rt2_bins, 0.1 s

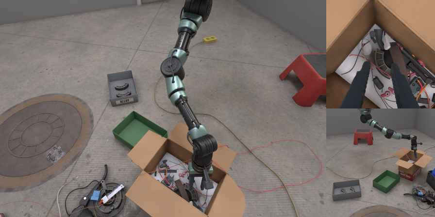R 275 546 222, 8 23 -97, 94 -33 0, 34. Camera 471 693 967, -22 -59 -77, -94 35 0

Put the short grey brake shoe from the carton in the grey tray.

0 128 128 124 128 128 128 146
